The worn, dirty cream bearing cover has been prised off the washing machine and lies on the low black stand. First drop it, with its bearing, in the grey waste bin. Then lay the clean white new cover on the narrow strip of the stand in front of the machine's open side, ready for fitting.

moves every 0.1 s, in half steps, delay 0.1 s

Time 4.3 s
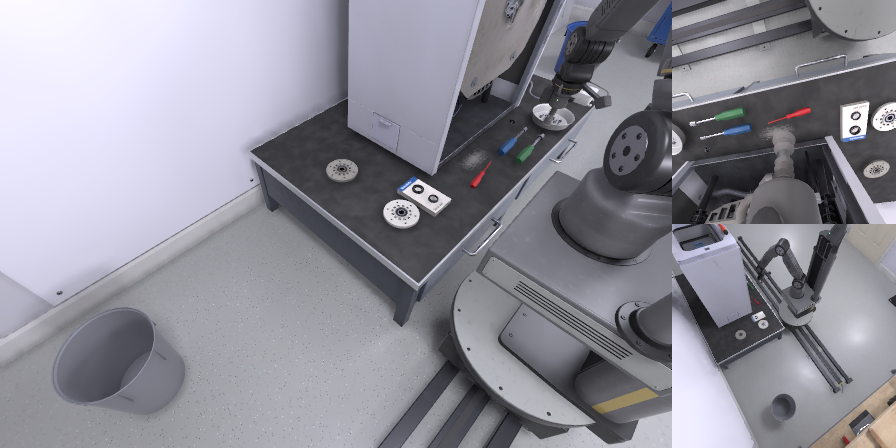C551 R640631442500600500430500429040e630511392

hold
hold
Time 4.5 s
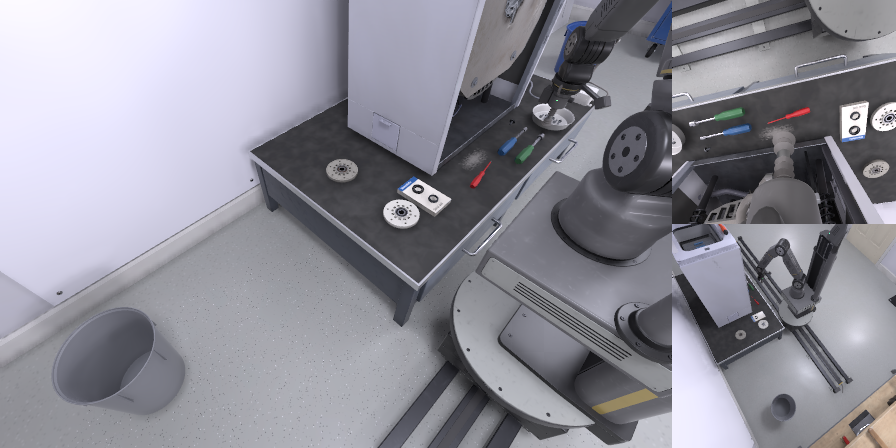C551 R640631441500600500430500429040e629511392

hold
R500506500
R500516500e500516500
R500530500e500532498
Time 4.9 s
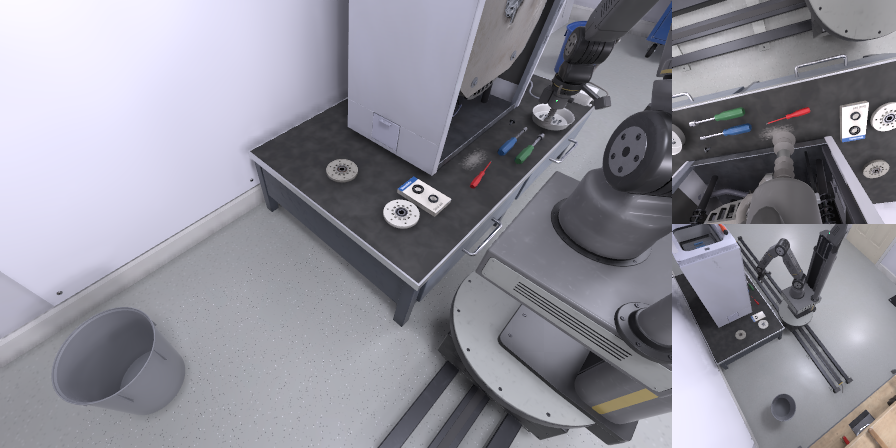C551 R640632441500600500430500429040e630511392

R500540500e500540498
R500548500e501544504
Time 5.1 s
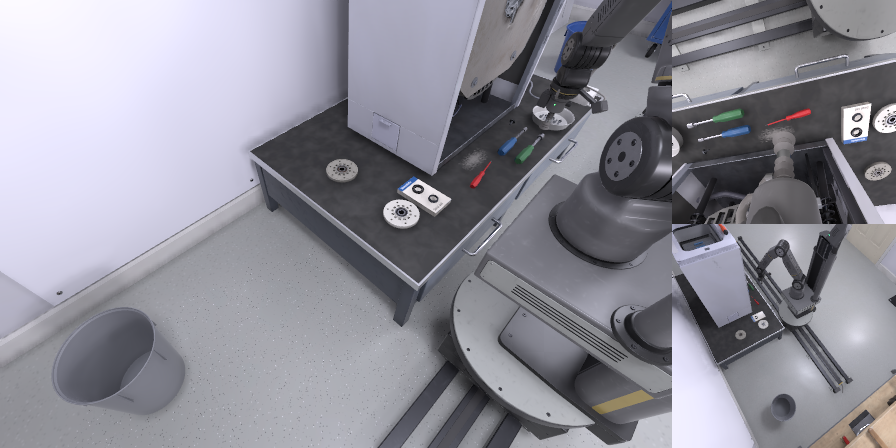C551 R640635441500600500430500429040e630514392

R500550500e501546506
R500544500e500542502
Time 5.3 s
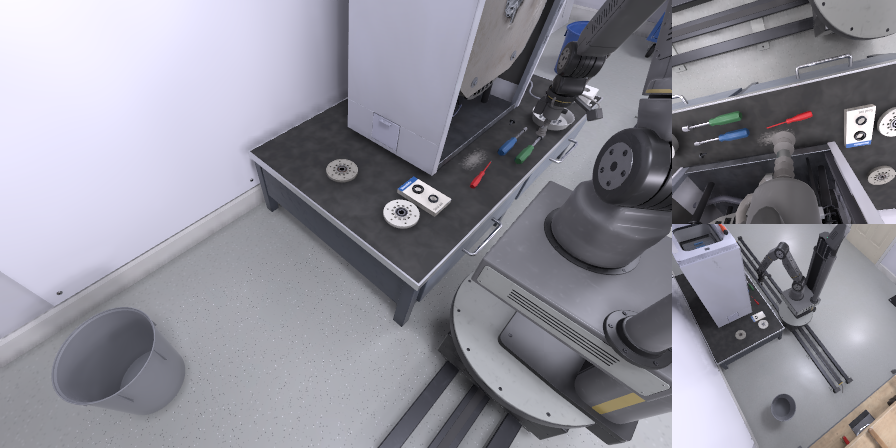C551 R640640442500600500430500429040e630519392

R500540500e500540500
R500540500e500540500
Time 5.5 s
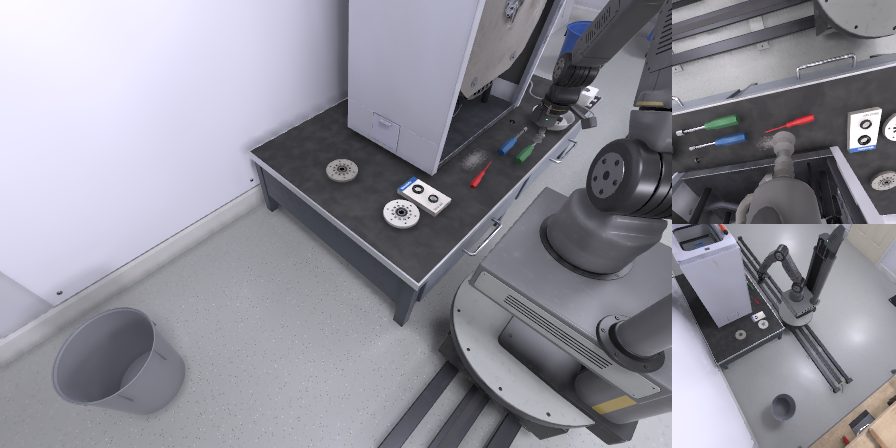C551 R640646442500600500430500429040e630524393

R500540500e500540500
R500540500e500540500
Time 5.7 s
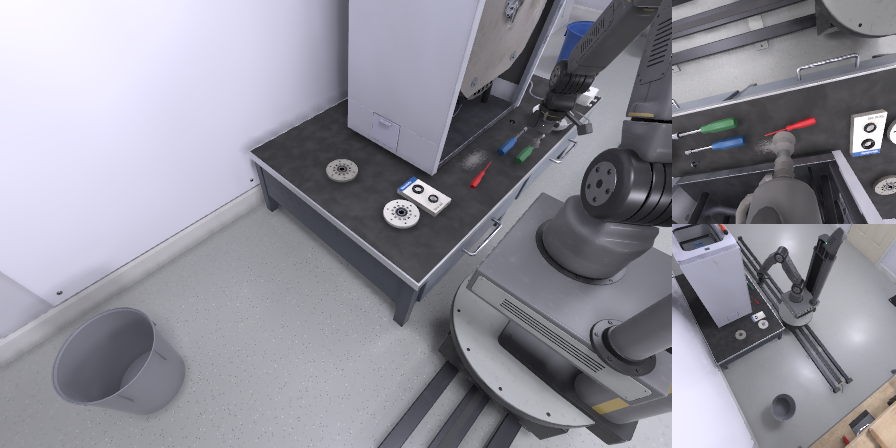C551 R640650442500600500430500429040e630529393

R500540500e500540500
R500540500e500540500
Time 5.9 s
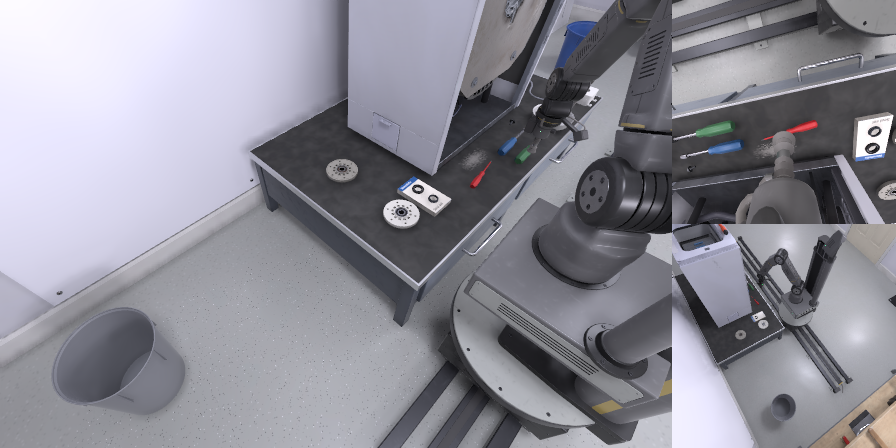C551 R640655442500600500430500429040e630533393

R500540500e500540500
R500540500e500540500
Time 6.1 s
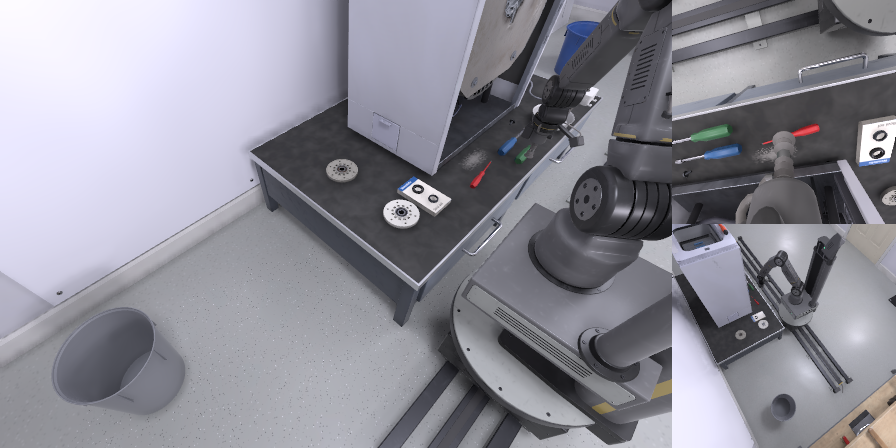C551 R640660442500600500430500429040e630540393

R500538500e500540498
R500538500e500540498
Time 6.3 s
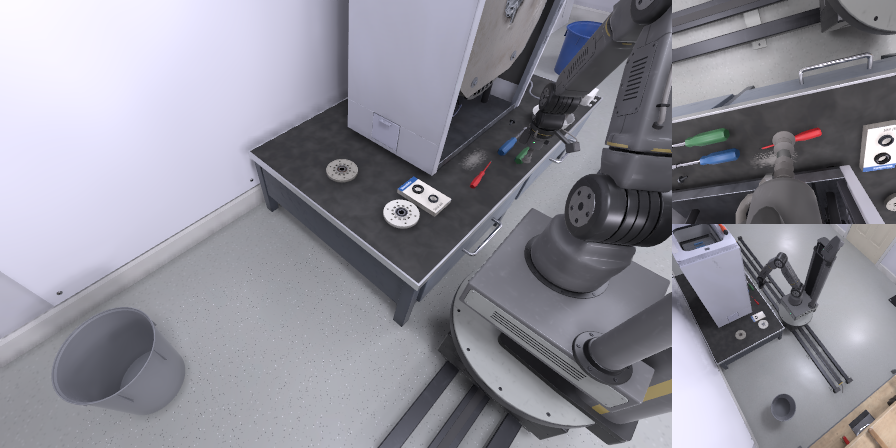C551 R640664442500600500430500429040e630542393

R500534500e499538496
R500524500e498530492
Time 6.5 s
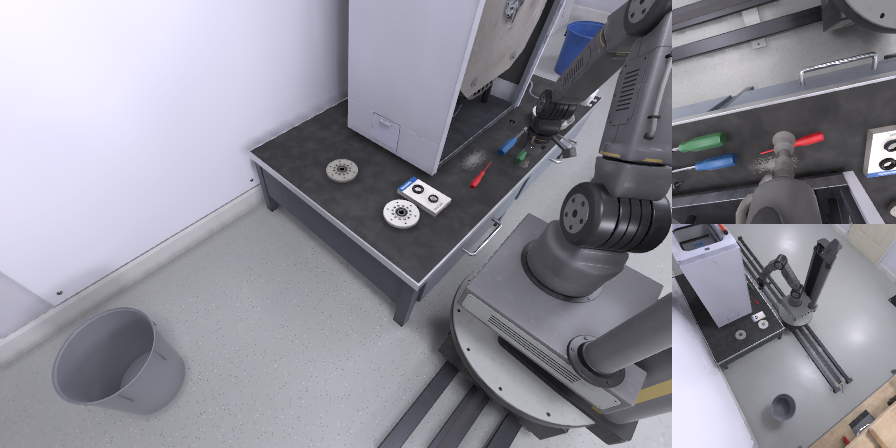C551 R640668442500600500430500429040e630547393

R500510500e499514494
R500502500
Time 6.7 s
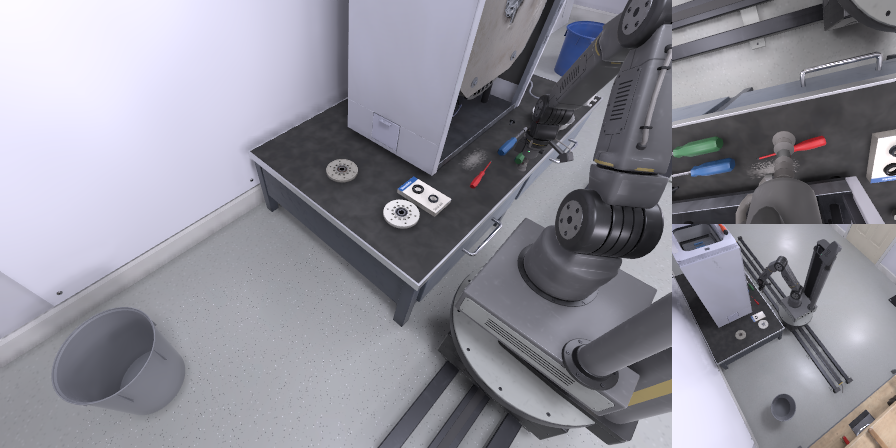C551 R640671442500600500430500429040e630550392

hold
hold
